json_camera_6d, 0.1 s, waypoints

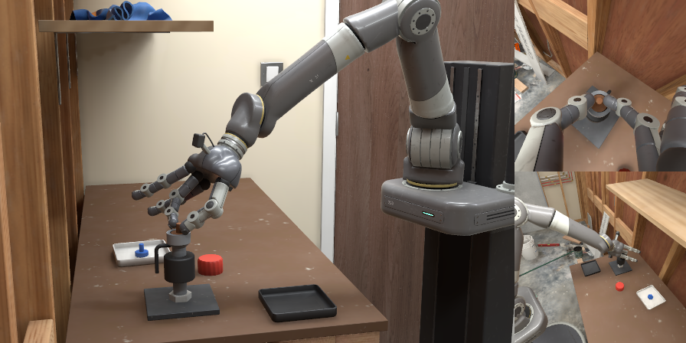R -151 98 1343, -52 78 -35, -74 -21 64, 13, tips 0 -21 176, 30 121 160, 0 15 177, -30 121 160. Base. Camera 547, 0 -98 -21
{"arm": {"position": [-0.151, 0.098, 1.343], "rotation": [-0.431, -0.588, -0.685, -0.739, -0.207, 0.642], "gripper": 0.013, "thumb": [0.000, -0.021, 0.176], "index": [0.030, 0.121, 0.160], "middle": [0.000, 0.015, 0.177], "ring": [-0.030, 0.121, 0.160]}, "base": [0.000, 0.000, 0.000]}

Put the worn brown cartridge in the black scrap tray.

{"arm": {"position": [-0.151, 0.097, 1.343], "rotation": [-0.427, -0.581, -0.693, -0.742, -0.213, 0.635], "gripper": 0.000, "thumb": [0.000, -0.014, 0.173], "index": [0.030, 0.112, 0.167], "middle": [0.000, 0.006, 0.173], "ring": [-0.030, 0.112, 0.167]}, "base": [0.000, 0.000, 0.000]}
